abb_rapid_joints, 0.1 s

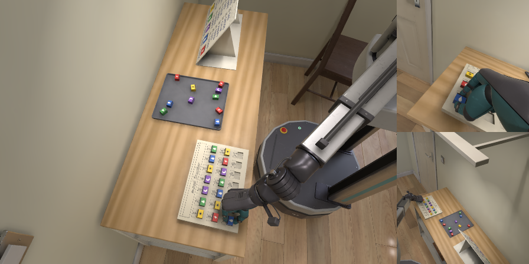R joints -61 73 137 -28 -41 79, 431 613 40, -7 35 -94, 99 10 -3, 0, tips 16 33 122, 16 64 122, 7 33 70, -8 29 64, -17 31 56. Torso joints 705. Base. Camera 496 779 855, 14 -47 -87, -95 -31 1
MoveAbsJ [-61.0,73.2,136.7,-28.4,-40.6,78.6], vmax, fine, tool0;
g_MoveTo 0.0;
Set_thumb [15.8,33.3,122.3];
Set_index [15.5,63.5,122.4];
Set_middle [6.6,32.7,69.9];
Set_ring [-8.1,28.8,64.4];
Set_little [-16.9,31.2,56.3];
Set_torso [704.6];
Set_base [0.0,0.0,0.0];

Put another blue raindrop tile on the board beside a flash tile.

MoveAbsJ [-61.0,73.1,136.9,-28.5,-40.5,78.7], vmax, fine, tool0;
g_MoveTo 0.4;
Set_thumb [15.9,32.7,122.3];
Set_index [15.7,64.4,122.4];
Set_middle [6.6,32.7,69.8];
Set_ring [-9.1,28.8,64.4];
Set_little [-17.9,31.2,56.3];
